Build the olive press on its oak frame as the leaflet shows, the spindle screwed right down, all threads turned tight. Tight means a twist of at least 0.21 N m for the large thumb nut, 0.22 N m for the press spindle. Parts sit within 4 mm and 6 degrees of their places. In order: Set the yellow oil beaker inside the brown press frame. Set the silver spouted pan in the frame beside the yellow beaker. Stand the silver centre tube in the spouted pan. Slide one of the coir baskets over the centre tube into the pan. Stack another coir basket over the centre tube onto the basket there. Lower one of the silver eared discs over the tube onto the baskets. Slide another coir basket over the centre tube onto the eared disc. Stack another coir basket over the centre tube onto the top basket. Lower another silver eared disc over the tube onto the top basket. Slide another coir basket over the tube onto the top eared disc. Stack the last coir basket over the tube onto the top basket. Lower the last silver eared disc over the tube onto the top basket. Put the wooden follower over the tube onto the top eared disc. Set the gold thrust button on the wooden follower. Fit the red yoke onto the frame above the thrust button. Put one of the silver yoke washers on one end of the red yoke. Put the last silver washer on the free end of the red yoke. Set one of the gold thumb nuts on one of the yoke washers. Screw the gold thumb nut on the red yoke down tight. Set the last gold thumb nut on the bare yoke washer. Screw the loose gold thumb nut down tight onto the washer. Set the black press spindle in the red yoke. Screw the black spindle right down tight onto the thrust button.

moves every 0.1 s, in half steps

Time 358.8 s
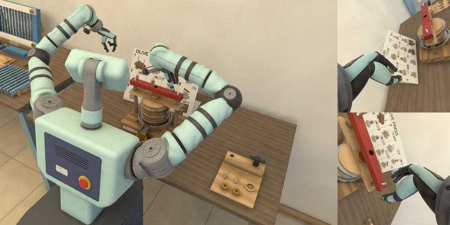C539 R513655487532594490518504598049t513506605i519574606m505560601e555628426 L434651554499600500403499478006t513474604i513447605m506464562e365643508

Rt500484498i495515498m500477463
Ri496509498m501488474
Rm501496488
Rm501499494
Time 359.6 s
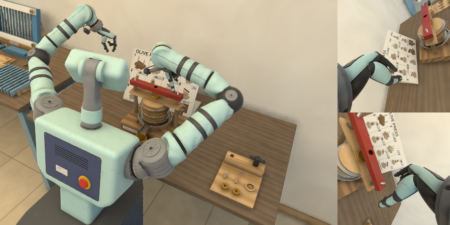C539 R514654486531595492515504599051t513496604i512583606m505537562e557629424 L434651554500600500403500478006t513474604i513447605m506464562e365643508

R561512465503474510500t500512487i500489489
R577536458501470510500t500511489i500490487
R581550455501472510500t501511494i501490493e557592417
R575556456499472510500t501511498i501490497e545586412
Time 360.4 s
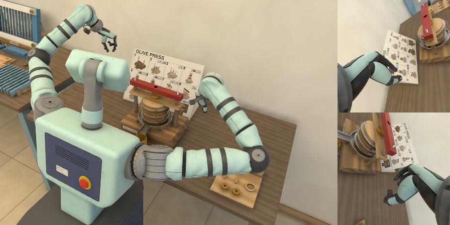C539 R544674469517598504473501596018t514517590i514560591m505537562e574658384 L434651554500600500403499478006t513474604i513447605m506464562e365643508

R562566451495472510500t500502500e495534416
R558568449495474508500t501504501e492540430
R556570445495474508500t501502500i500499499e489544443
R554570443495472508500t501505499i501494498m500500499e490554453
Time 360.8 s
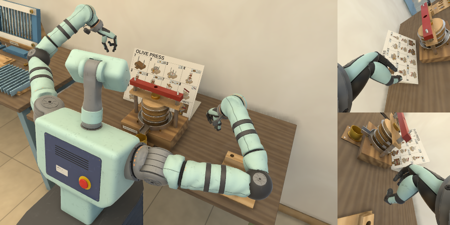C539 R557689458509600504454501589014t514520591i515557592m505537562e572665367 L435651554500600500403499478006t513474604i513447605m506464562e365643508

R549568440495472508500t500502500i499500500m499500500
R545570438493472509500m500500501
R541566436493472507500i499503501m500500501
R533572433493476507500
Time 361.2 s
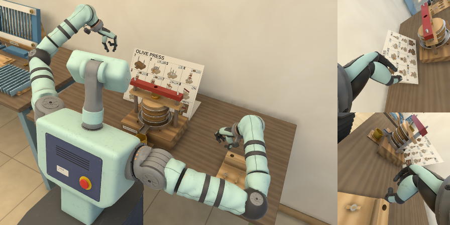C539 R567704445502600502436499577012t514522591i514557592m505536563e569677359 L435651554499600500403499478006t513474604i513447605m506464562e365643508

R527574434
R521574444
R513568461
R506552475
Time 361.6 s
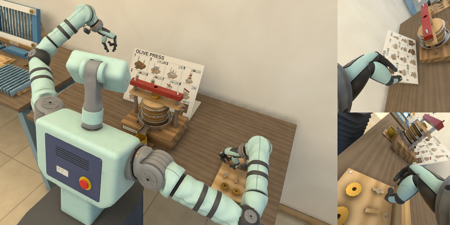C539 R572720434499600500432499574012t514522591i514557592m505536563e564687351 L435651554499600500403499478006t513474604i513447605m506464562e365643508

R501528488
R498510496
hold
R498498500
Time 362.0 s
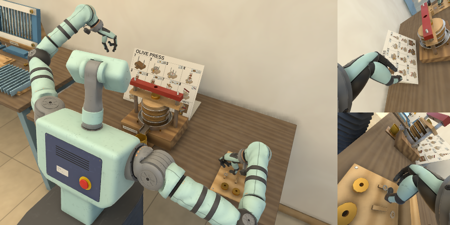C539 R573724432500600500432500574012t514522591i514557592m505536563e563689350 L435651554499600500403499478006t513474604i513447605m506464562e365643508

R498498498
R498498498
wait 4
R496496500
hold
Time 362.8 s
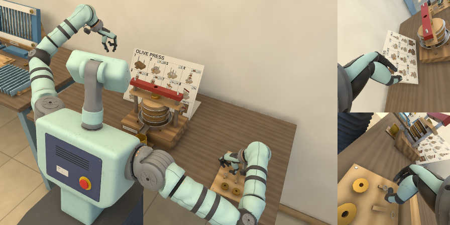C539 R572725433500600500432500574012t514522591i514557592m505536563e563689351 L435651554499600500403499478006t513474604i513447605m506464562e365643508

hold
R496516500
R496534500502500500500
R496536500
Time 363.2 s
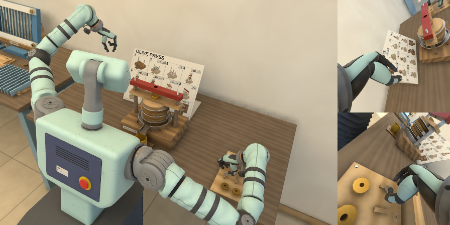C539 R572729433500600500432500574012t514522591i514557592m505536563e562692351 L435651554499600500403499478006t513474604i513447605m506464562e365643508

R498530498e489528509
R498516498
hold
R498498498
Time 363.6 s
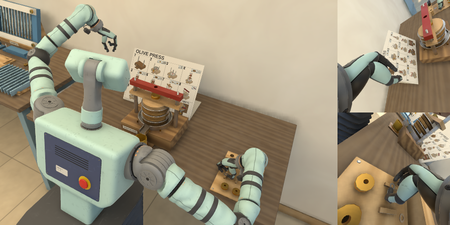C539 R572733433500600500432500574012t514522591i514557592m505536563e560695351 L435651554499600500403499478006t513474604i513447605m506464562e365643508

Rt500503500i500497500
Rt500505500i500495500
Ri501495500
Ri501495500
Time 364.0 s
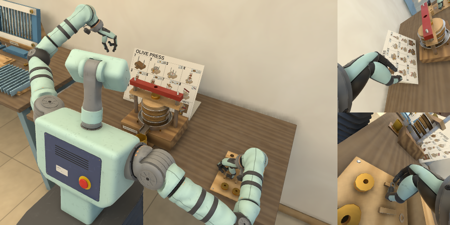C539 R572733433500600500432500574007t514526591i515553592m505536563e560695351 L435651554499600500403499478006t513474604i513447605m506464562e365643508

Rt501500500i501495500
Rt500497500i500495500
Rt500499499i500499499
Rt500503498i500498498m500500498
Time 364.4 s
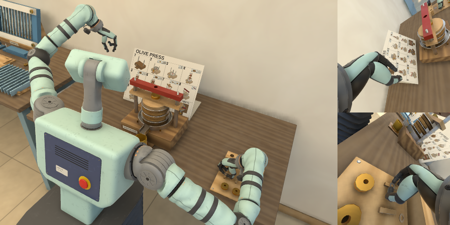C539 R572733433500600500432500574006t514524591i515549592m505536563e560695351 L435651554499600500403499478006t513474604i513447605m506464562e365643508

Rm500500497
Rt500504499i500497499
Rm500500497
Rm500500497
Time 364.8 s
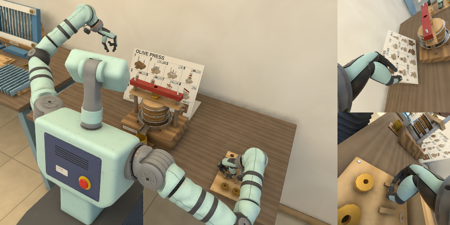C539 R572733433500600500432500574004t514526590i515549591m505537560e560695351 L435651554499600500403499478006t513474604i513447605m506464562e365643508

Rt501504499
Rm500500497
R498494498i501497499
R498486498
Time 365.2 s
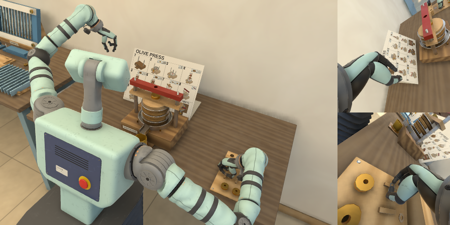C539 R572733433500600500432500574004t514526590i515548591m505537556e560695351 L435651554499600500403499478006t513474604i513447605m506464562e365643508

R498478498m500501498
R498470500
R492456505500498500500
R483440511
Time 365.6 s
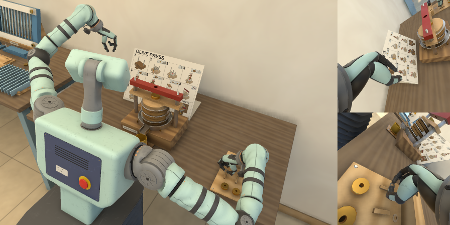C539 R571726434500600500432500573004t515526590i516549592m505538554e562691351 L435651554499600500403499478006t513474604i513447605m506464562e365643508

R468426525500498500500
R453420538500496500500
R442422547
R436428549
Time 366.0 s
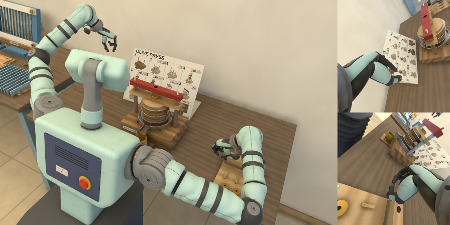C539 R562710442500600500430500572004t515526590i516549592m505538554e567680357 L435651554499600500403499478006t513474604i513447605m506464562e365643508

R434434552500500500500e525460554
R430436552500502500500e521466564
R428438552e520472567
R426440552500502500500e516476577
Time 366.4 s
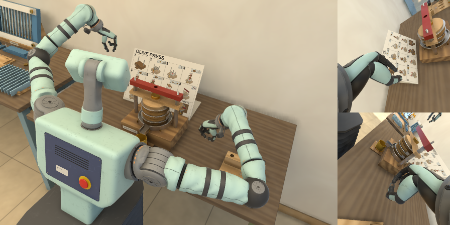C539 R547697453501600499431502572004t515526590i516549592m505538554e572671369 L435651554499600500403499478006t513474604i513447605m506464562e365643508

R422444553e513486587 L498498498
R420442551502504500500e508488592
R418448549500506500500
R416450551500508502500
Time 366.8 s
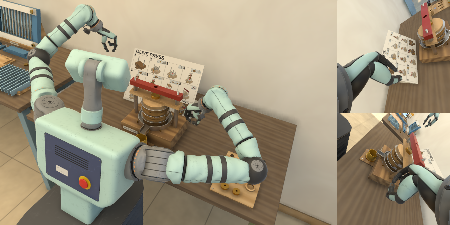C539 R530685465502600498433503574004t515526590i516549592m505538554e574667388 L435651554499600500403499478006t513474604i513447605m506464562e365643508

R416452551502512500500
R414454551500514500500
R414456553500516500500
R414458557502518500500
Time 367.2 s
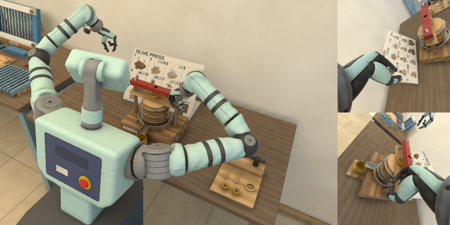C539 R512676476502600496441504581004t515526590i516549592m505538554e571660410 L434651554499600500403499478006t513474604i513447605m506464562e365643508

R417462559502522500500e454468602
R419464561500522500500
R419464565500522500500
R421466567502524500500
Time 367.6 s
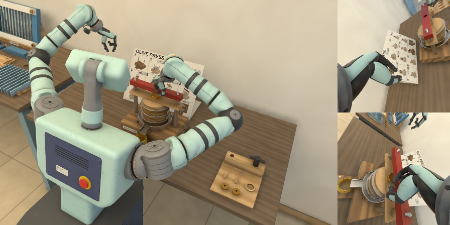C539 R495668491502600495455505589004t515526590i516549592m505538554e560651431 L434651554499600500403499478006t513474604i513447605m506464562e365643508

R421468569502524500500
R424472570500522500500
R426476572502522500500e413476565
R428482572502520500500
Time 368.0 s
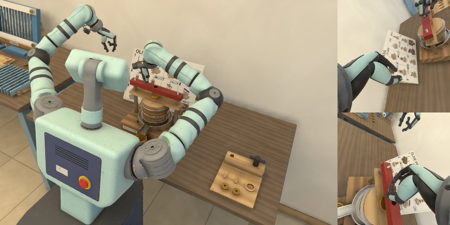C539 R479662506501600494472506596004t515526590i516549592m505538554e542642446 L434651554499600500403499478006t513474604i513447605m506464562e365643508

R437496559502512500500
R452510546502506500500
R474510526
R493508509
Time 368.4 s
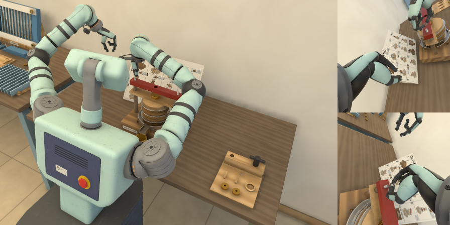C539 R468663517501600493477507597004t515526590i516549592m505538554e529641453 L434651554500600500403499478006t513474604i513447605m506464562e365643508

R500504500
hold
hold
R500498496
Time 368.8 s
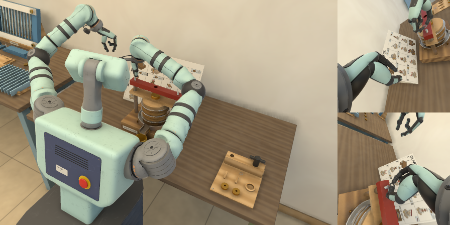C539 R468664518501600494477506597004t515526590i516549592m505538554e529641454 L434651554499600500403499478006t513474604i513447605m506464562e365643508

hold
hold
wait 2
R502498496
R504498496
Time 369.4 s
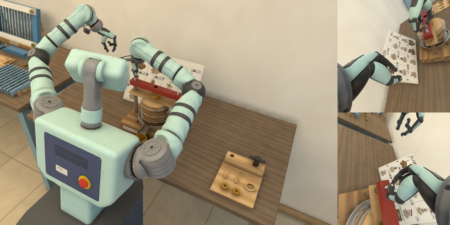C539 R468664517501600494477506597004t515526590i516549592m505538554e529641454 L434651554500600500403499478006t513474604i513447605m506464562e365643508

hold
hold
hold
R500498496504500502500
R500498494506500502500
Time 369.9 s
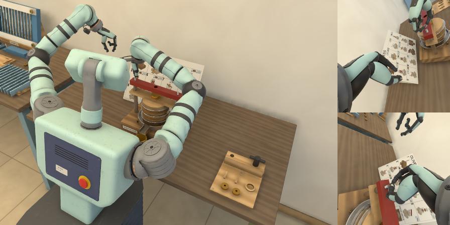C539 R468664517501600495477505597004t515526590i516549592m505538554e530642453 L434651554500600500403499478006t513474604i513447605m506464562e365643508

R500500494508500501500
R500500496508500501500
R500502496
R500506496
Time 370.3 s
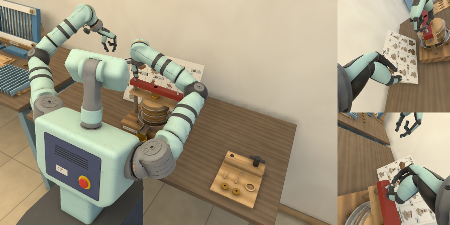C539 R468665517500600500477500597004t515526590i516549592m505538554e532643453 L434651554499600500403499478006t513474604i513447605m506464562e365643508

R502506498
R502502498
hold
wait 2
R500498496
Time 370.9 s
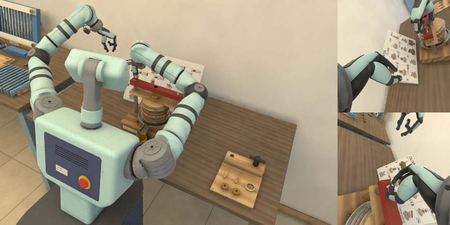C539 R468666517500600500477500597004t515526590i516549592m505538554e532644453 L434651554500600500403499478006t513474604i513447605m506464562e365643508

R500500496500500502500
hold
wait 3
R500498498
hold
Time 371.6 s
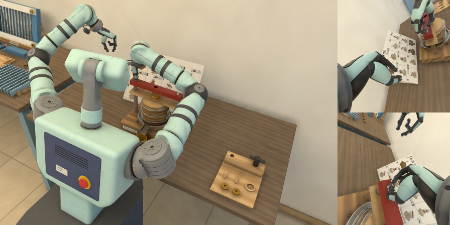C539 R468667517499600500477500597004t515526590i516549592m505538554e532644453 L434651554500600500403499478006t513474604i513447605m506464562e365643508

hold
R502496496
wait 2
R500498498502500498500
R500500498
R500500496
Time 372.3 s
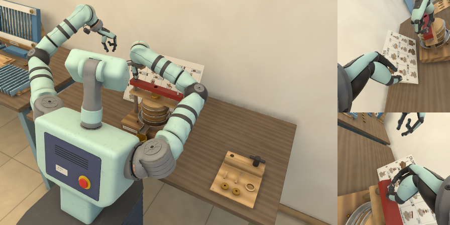C539 R468667517500600500477500597004t515526590i516549592m505538554e532644453 L434651554500600500403499478006t513474604i513447605m506464562e365643508

R502502496
hold
R502500496
R500500496
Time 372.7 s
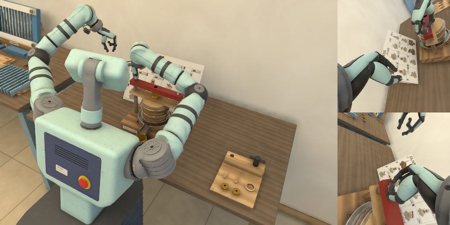C539 R468668517500600501478499597004t515527590i516549592m505538554e532645453 L434651554500600500403499478006t513474604i513447605m506464562e365643508

hold
R502500496
hold
hold
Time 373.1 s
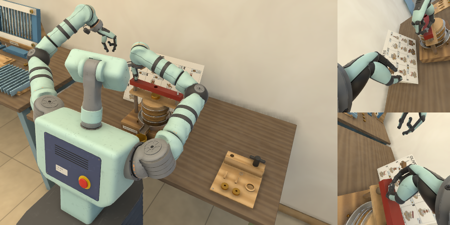C539 R468668517500600500477500597004t515527590i516549592m505538554e532645453 L434651554499600500403499478006t513474604i513447605m506464562e365643508

hold
R500504496
R500510496
R500506496
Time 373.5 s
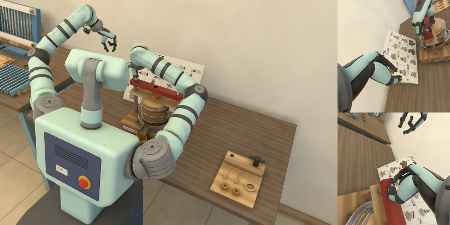C539 R468670517500600501478500597004t514527590i516549592m505538554e532646453 L434651554499600500403499478006t513474604i513447605m506464562e365643508

hold
R500498496
hold
Rt501502499
Rt500501500i500499500
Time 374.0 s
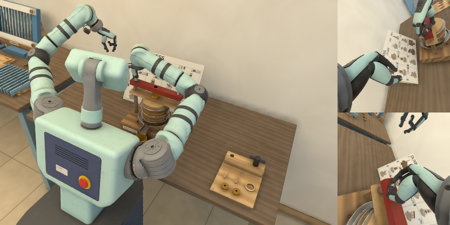C539 R468670517500600500477500597004t514527590i516549592m505538554e532646453 L434651554499600500403499478006t513474604i513447605m506464562e365643508

Rt500499500i500501500
Rt500498500i500502500
Rt500497500i500502500
Rt500497500i500503500
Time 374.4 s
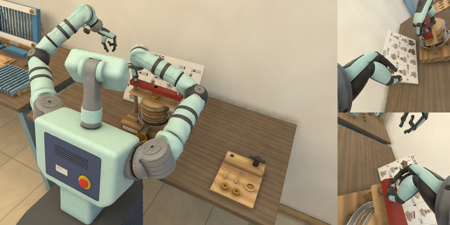C539 R468670517500600500477500597007t514525590i516551592m505538554e532646453 L434651554500600500403499478006t513474604i513447605m506464562e365643508

Rt500496500i499506500m500499503
Rt500498500m500499506
Rm500499506
Rm500500505
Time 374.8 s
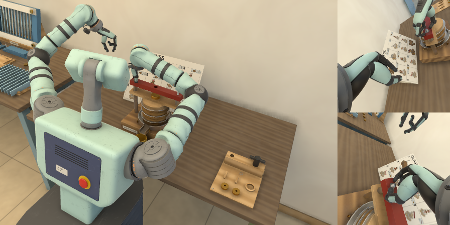C539 R468670517500600500477500597012t514522590i515556592m505536560e532646453 L434651554500600500403499478006t513474604i513447605m506464562e365643508

R502492498
R504470496500504500500
R509448493500508500500m500500501
R532446479500520500500
